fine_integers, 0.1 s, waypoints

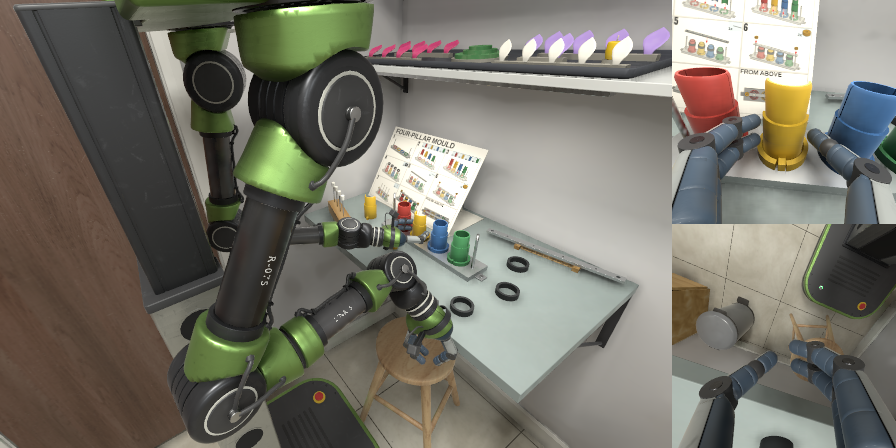R 271 -270 860, 10 -3 -99, -46 89 -7, 13, tips 0 -16 146, 12 14 147, -12 14 147. L 550 61 911, 98 5 -20, 4 -100 -1, 51, tips 0 34 145, 12 -33 147, -12 -33 147. Base. Camera -102 -568 1484, 42 74 -52, 84 -53 -8
27051,-27046,86046,-7196,29627,-751,1299,0,-1592,14575,1152,1411,14685,-1151,1423,14653,54976,6110,91099,-24036,-384,-19618,5054,0,3436,14520,1152,-3344,14662,-1152,-3311,14674,0,0,0

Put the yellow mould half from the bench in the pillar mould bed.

27050,-27051,86041,-7196,29626,-751,1197,0,-1584,14578,1151,1305,14596,-1152,1434,14649,52567,5974,91827,-24071,-282,-19668,4975,0,3099,14522,1152,-2964,14665,-1152,-2917,14676,50,-23,-2
